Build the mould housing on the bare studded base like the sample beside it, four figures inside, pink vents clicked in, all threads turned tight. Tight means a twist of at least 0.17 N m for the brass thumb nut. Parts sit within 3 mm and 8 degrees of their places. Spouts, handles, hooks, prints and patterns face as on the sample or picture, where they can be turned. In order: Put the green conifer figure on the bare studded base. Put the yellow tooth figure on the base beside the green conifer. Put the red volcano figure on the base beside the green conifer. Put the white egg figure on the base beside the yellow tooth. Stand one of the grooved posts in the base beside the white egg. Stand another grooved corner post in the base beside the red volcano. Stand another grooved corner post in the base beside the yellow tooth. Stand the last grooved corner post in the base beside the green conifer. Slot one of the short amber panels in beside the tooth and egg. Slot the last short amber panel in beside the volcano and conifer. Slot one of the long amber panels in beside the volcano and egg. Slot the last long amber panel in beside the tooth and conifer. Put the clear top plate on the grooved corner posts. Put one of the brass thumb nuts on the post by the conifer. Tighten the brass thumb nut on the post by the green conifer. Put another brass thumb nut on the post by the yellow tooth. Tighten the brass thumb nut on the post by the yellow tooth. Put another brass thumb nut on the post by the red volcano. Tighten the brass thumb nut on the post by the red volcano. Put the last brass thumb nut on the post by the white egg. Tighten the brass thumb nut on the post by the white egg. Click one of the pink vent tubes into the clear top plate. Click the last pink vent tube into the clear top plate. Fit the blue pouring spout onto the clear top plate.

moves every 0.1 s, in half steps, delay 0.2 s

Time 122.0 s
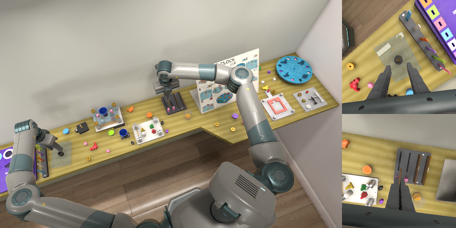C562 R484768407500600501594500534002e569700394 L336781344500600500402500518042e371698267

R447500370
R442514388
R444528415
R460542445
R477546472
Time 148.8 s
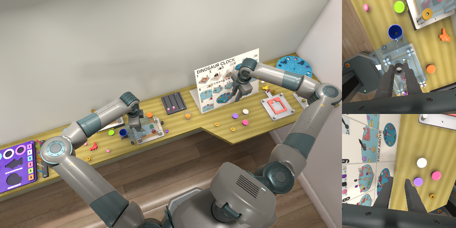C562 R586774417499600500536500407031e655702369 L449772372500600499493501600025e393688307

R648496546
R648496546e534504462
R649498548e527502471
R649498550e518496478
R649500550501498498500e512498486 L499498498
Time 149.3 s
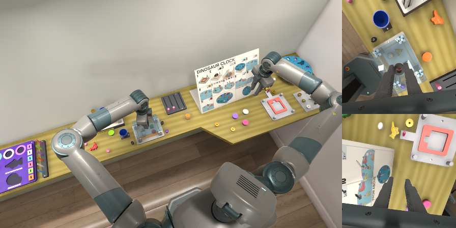C562 R617774428499600500537500407031e667704358 L457775375500600500502500600025e400689314

R647506549e506502494
R639516545
R611532533
R576540523
R540534513
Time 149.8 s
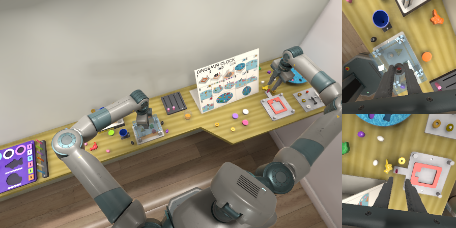C562 R645776437499600500538500408031e669704355 L457775375500600500502500600025e400689314

hold
hold
R501500498
R501498498500500500500
hold
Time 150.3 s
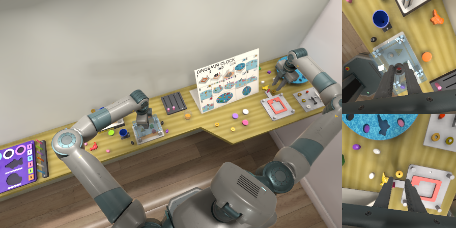C562 R650781439500600500538500408031e668706355 L457775375500600500502500600025e400689314

hold
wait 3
R497496497 L497498497
R494496495 L494500495
hold
hold
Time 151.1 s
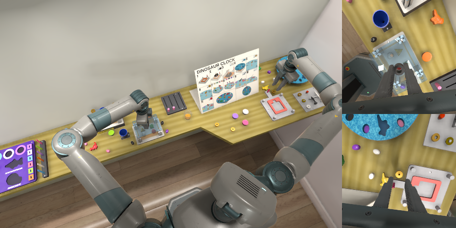C562 R650781439500600500538500408031e668706356 L457775375500600500502500600025e400689314

R497496497
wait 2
L499500498
L499502498
L499506498
L499508498
L499512498
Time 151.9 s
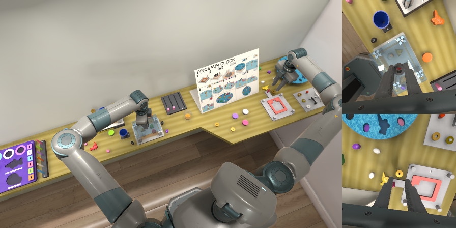C562 R649781439500600500538500408031e668706356 L456776375500600500502500600025e399689314

L499512496
hold
L499504496
L499500498
hold
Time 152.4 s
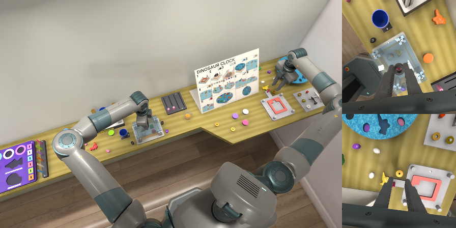C562 R649781439500600500538500408031e668706356 L456778375500600500502500600025e399691314

hold
R504514499500504500500 L499506498
R507534502500506500500 L499516496
R511554503500508500500 L499520496
R511564503502508499500 L499518498
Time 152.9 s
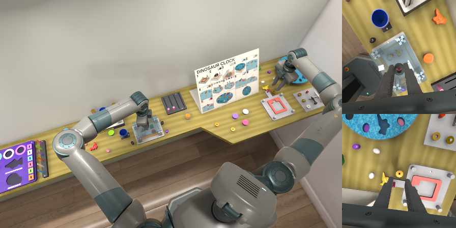C562 R650783439500600500537500407031e668706356 L456779375500600500502500600025e399692315

R509560501
R504546499
R501526498500502500500 L499500496
hold
R499502498
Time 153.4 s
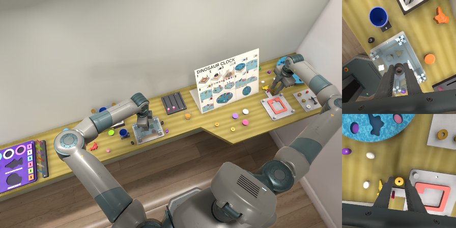C562 R652793440500600500534500406031e667708357 L456781375500600500502500600025e399693315

hold
hold
hold
R499498496502500499469 L499498498500500500513
hold
L499496498
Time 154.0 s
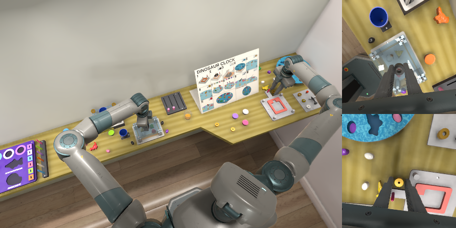C562 R652794440500600500533500406031e667709357 L456781375500600500502500600025e399693315

R499496496500500500500 L499492496
R499494498 L497474497500498500500
R499488498 L490456495500494500500
R498468499 L464452492500482500500
R494444495500498500500 L435460486500468500500
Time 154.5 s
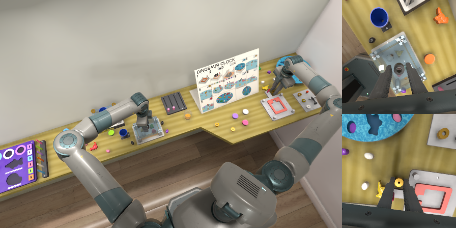C562 R652794440500600500533500406022e667709357 L456780375500600500502500600038e399693315

R478414488500492500500 L414474478500456500500
R456398478500484500500 L403486471500450500500e455490443
R424414463500472500500 L401494465500446500500
R397442450499460498500e501484496 L402498461501446502500
R374470445498452501500e497488503 L404498459501446502500
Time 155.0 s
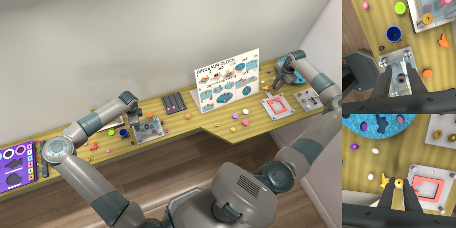C562 R646780438500600501540501408022e669706355 L441774372500600500475500597038e391689305

R363484444498448501500e488490514 L405500456500446500500
R360490445498448501500e482494522 L404498454500446500500
R358492447498448501500e475494529 L406498452500446500500
R357492450498448501500e468494537 L407498449500446500500
R358494452498446501500e461494543 L408498447500446500500
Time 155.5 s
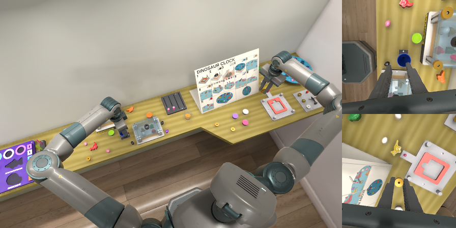C562 R624777429501600500564500424022e669705355 L425774365500600500445500584038e384689294

R356492452500446500500e453494550 L410498444500446500500
R356492454500446500500e446492554 L410498444500446500500
R355492457501448502500e437488559 L411500444501446502500
R355492457499448502500 L411500444501446502500
R355492459498448501500 L411498444500446500500
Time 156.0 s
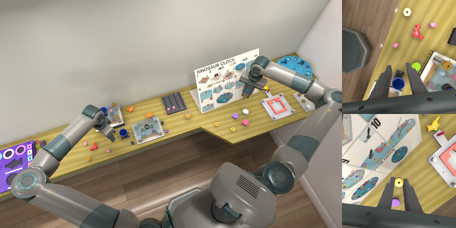C562 R594776420501600501589499454022e659703365 L406774354500600500417500556038e375689276

R355492459498448501500 L411498444500446500500
R355492459500446500500 L411500444500446500500
R355494459501446502500 L411504444498446501500
R356494461501446502500e392490563 L411512444498446501500e487512443
R355492463499448502500 L415524447500448500500e489512445
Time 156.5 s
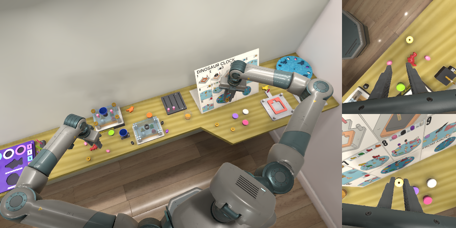C562 R569775414501600500599499483022e647701375 L391774345500600500404500527038e372691264

R355492463498448501500 L432538456501458502500e491518459
R355492463500448500500 L450548467501470502500e494520475
R355492465500448500500 L473538481501482502500e497516490
R355494465501448502500 Le499510502
R357494464501448502500
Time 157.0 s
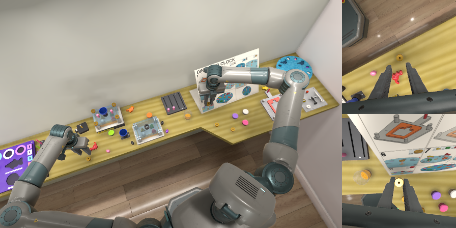C562 R541774407501600500598499518022e626699387 L376780337500600500400500498038e369694254

R357494463501446502500 L501500498
R357494463501446502500 L501498498500500500500
R355494463500446500500
R355492465500448500500 L502498499
R357492464501448502500
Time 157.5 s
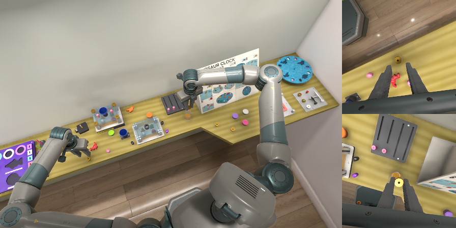C562 R510773400501600500584499554022e595699394 L375782336500600500400500495038e369695253

R357492464501448502500e357500492
R357494464501448502500e355502484
R357494464501448502500e353502476
R364496466501450502500e363502471
R391508473501460502500e391510473
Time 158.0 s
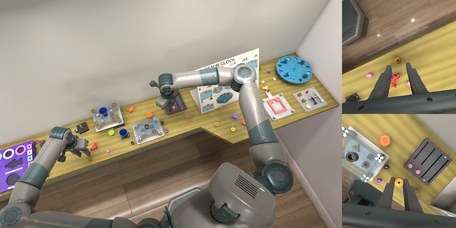C562 R482772394501600500560500580022e567699393 L375782336500600500400500495038e369696253

R425520479501468502500
R460522487501460502500
R484514495501450502500
R497506497501456502500
hold
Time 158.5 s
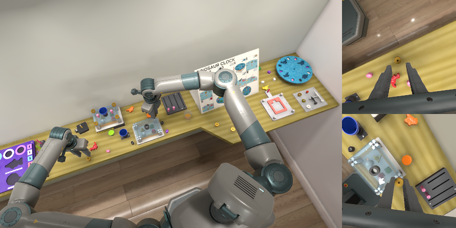C562 R467774390501600500539500592022e553700390 L375782336500600500400500495038e369696253

hold
R502498499
hold
hold
hold
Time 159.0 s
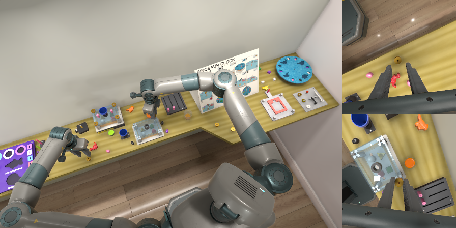C562 R467775390500600500524500597022e552701390 L375782336500600500400500495038e369696253

hold
R504498499 L504496499
R506498500 L506496500
hold
R506498500
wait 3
R504500499500490500500
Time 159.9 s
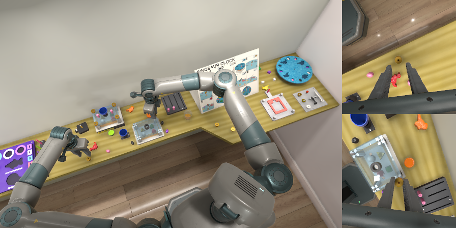C562 R467775390500600500524500597022e552701390 L376782336500600500400500495038e369696253

R504500499500480500500
R504502499500472500500
R502502499500470500500
R502504499500478500500
R501506498
R503510497500494500500
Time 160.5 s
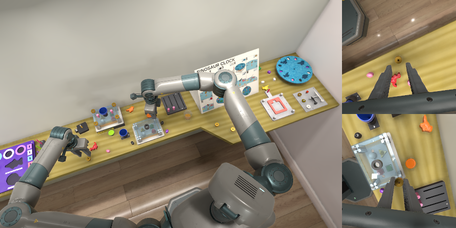C562 R467776390500600500511500599022e552702390 L376782336500600500400500495038e369696253

R504512499
R504514499
R502514499
R502510499
hold
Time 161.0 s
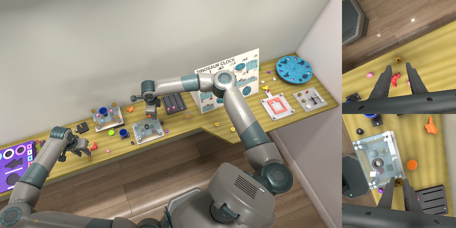C562 R467778390500600500507500600022e552703390 L376782336500600500400500495038e369696253

hold
R504502499500516500500
R504502499500536500500
R504502499500574500500
R504502499500610500500
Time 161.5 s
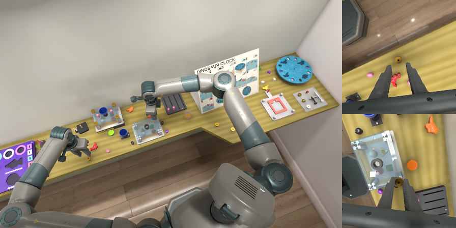C562 R467779390500600500510500600022e552704390 L376782336500600500400500495038e369696253

R504502499502638499500
R504502499502652499500
R504502499502656499500
R504502499502658499500
R504502499502658499500e495492497
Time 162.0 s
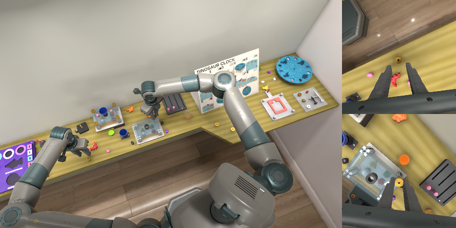C562 R467779390500600500568500573021e552704390 L376782336500600500400500495038e369696253

R504502499502658499500
R504500499502658499500
R504500499502658499500
R504500499500658500500
R504500499500658500500
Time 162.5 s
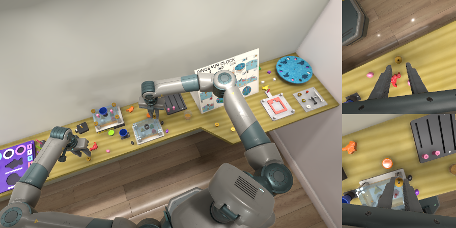C562 R467779390500600500598500479021e552702390 L376782336500600500400500495038e369696253

R504500499500660500500
R504500499502658499500
R502500499502658499500
R502500499502658499500
R502500499502658499500
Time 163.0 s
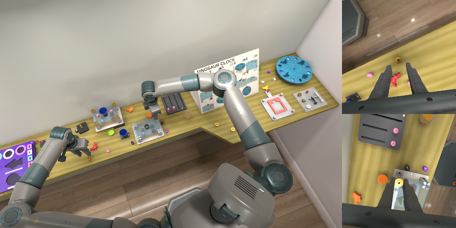C562 R467779390500600500521500402021e552701390 L376782336500600500400500495038e369696253

R502500499502658499500e491490497
R504500499502656499500
R504500499502656499500
R504500499502656499500
R504500499502658499500
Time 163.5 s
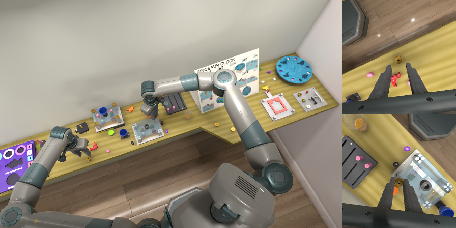C562 R467779390500600500427500432021e552699389 L376782336500600500400500495038e369696253

R504500499502658499500
R504500499502658499500
R504500499502658499500e488486495
R504500499501658498500
R504500499501656498500
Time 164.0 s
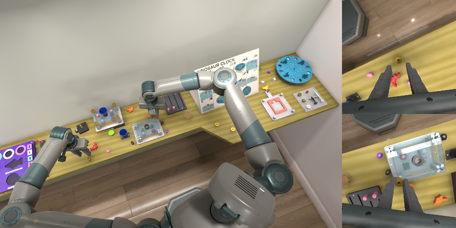C562 R467779390500600500402500518021e552697389 L376782336500600500400500495038e369695253

R504500499501650498500
R504500499499610498500
R504500499500566500500
hold
hold
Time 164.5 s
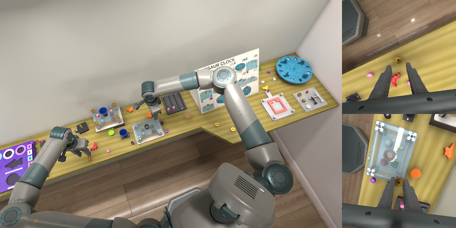C562 R467779390500600500465500594021e551694389 L376782336500600500400500495038e369696253

hold
hold
R504500499500454500510
R502500499500406500500
R502500499500366500500
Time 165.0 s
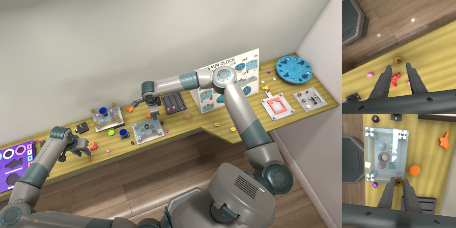C562 R467779390500600500473500596021e551694389 L376782336500600500400500495038e369696253

R502500499500350500500
R501500498500344500500
R502500499500344500500
R504498499500342500500
R504500499498342501500e500510500
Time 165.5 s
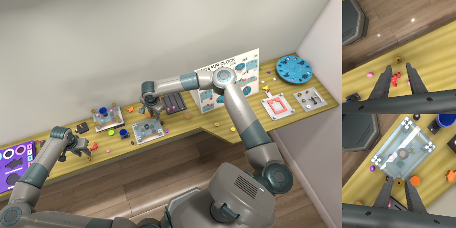C562 R467780390500600500414500551031e551697389 L376782336500600500400500495038e369696253

R504500499498342501500
R502500499500342500500
R502500499501342502500
R501500498501340502500
R504500499500340500500
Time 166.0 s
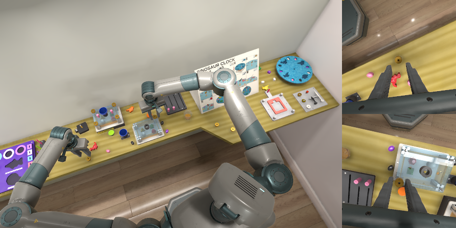C562 R467780390500600500412500452031e552699389 L376782336500600500400500495038e369696253

R504500499500340500500
R502500499500342500500
R502500499500342500500
R502500499500342500500
R504498499500342500500
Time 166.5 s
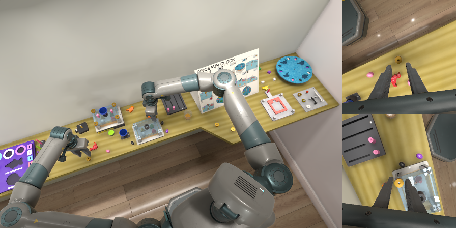C562 R467780390500600500509500400031e552702390 L376782336500600500400500495038e369696253

R503498497500342500500
R503498497500342500500
R504498499500342500500e491502499
R502498499499340498500
R502498499500340500500
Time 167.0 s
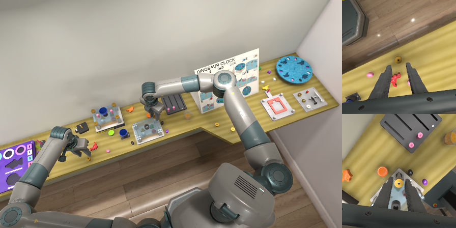C562 R467780390500600500590500457031e552703390 L376782336500600500400500495038e369696253

R502498499500340500500
R504498499500342500500
R504498499500342500500
R504498499500342500500
R502498499500350500500
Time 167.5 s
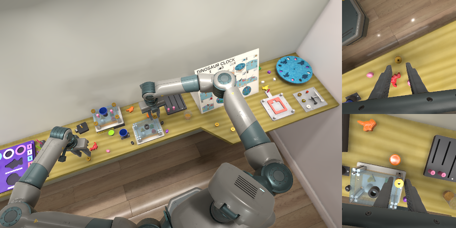C562 R467780390500600500582500557031e552704390 L376782336500600500400500495038e369696253

R502498499500388500500
hold
R503498497500470500500
hold
hold
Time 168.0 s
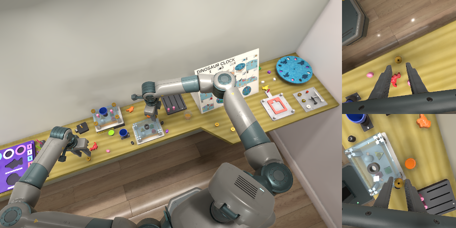C562 R467780390500600500518500598031e552705390 L376782336500600500400500495038e369696253

hold
R502498499
R502498499500500500469
R502498499500504500500
R502498499500514500500
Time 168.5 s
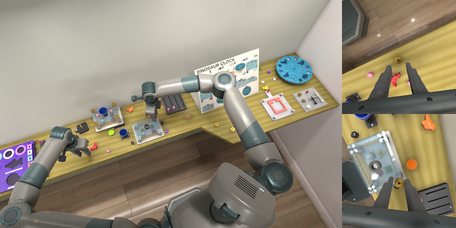C562 R467780390500600500515500599031e553705390 L376782336500600500400500495038e369696253

R504498499500552500500
R504498499500596500500
R504498499500630500500
R504498499500648500500e493492498
R504498499500654500500
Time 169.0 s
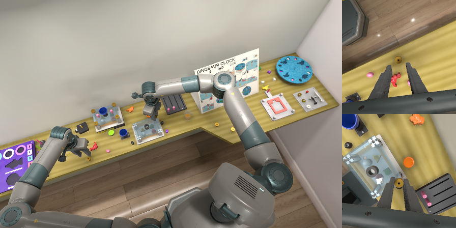C562 R467780390500600500551500586023e552705390 L376782336500600500400500495038e369696253

R504498499500656500500
R502498499500656500500
R502498499500658500500
R502498499500658500500
R502498499500658500500
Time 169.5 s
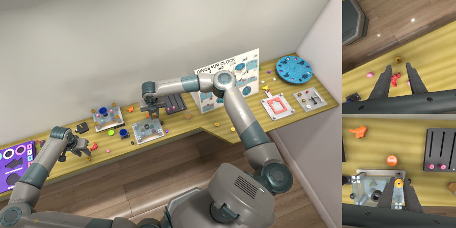C562 R467780390500600500599500511023e552703390 L376782336500600500400500495038e369696253

R502498499500658500500
R502498499500658500500
R504498499500658500500
R504498499500658500500
R502498499500658500500e495490497
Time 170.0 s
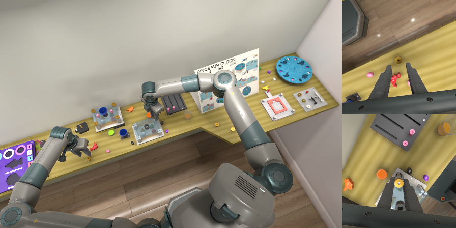C562 R467780390500600500551500414023e552702390 L376782336500600500400500495038e369696253

R502498499500658500500
R502498499500658500500
R502498499500658500500
R502498499500658500500
R502498499500658500500
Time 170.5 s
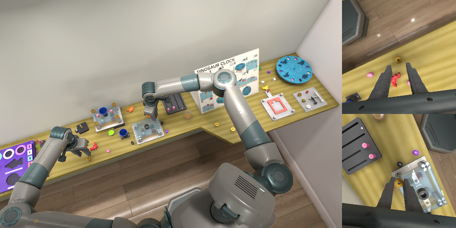C562 R467781390500600500461500408023e552701390 L376782336500600500400500495038e369696253

R502498499500658500500
R502498499500658500500
R502498499500658500500e493486496
R502498499500658500500
R502498499500658500500
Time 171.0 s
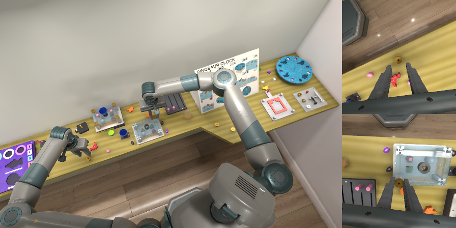C562 R467781390500600500400500497023e552699389 L376782336500600500400500495038e369696253

R502498499500658500500
R504498499500656500500
R504498499500650500500
R504498499500612500500
hold
